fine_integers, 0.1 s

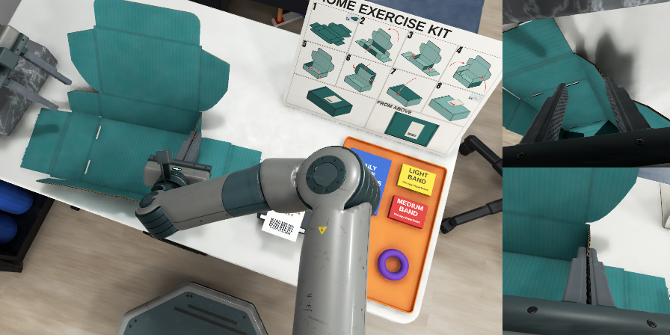R 592 139 807, 78 12 -61, 15 -99 -1, 2. L 584 471 828, 1 -55 -84, 100 -5 5, 55. Base. Camera 317 -93 1767, 25 9 -96, 33 -94 0
59158,13876,80699,-27500,-2019,-13519,196,58436,47069,82825,19444,18131,-5279,5501,0,0,0

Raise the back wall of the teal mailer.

59155,13874,80703,-27473,-2105,-13642,19,60819,46851,82530,17423,19851,-6723,5501,0,12,2
